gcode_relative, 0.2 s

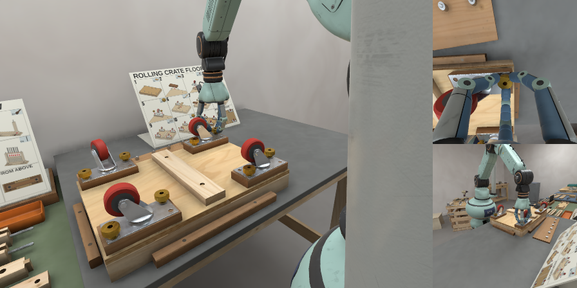R 536 -142 97, 1 0 -100, -55 -83 -1, 21, tips 0 -18 146, 17 7 146, -15 11 146. Base. Camera -81 286 352, 76 -53 -39, -59 -81 -5

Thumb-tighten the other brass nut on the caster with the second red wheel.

G91 G1 X-0.3 Y0.2 Z0.0 A0.0 B0.0 C-3.4 S5.7
M100 (thumb) 0.0 5.0 -4.0
M100 (index) -5.4 -2.8 -5.9
M100 (middle) 4.8 -4.4 -5.1
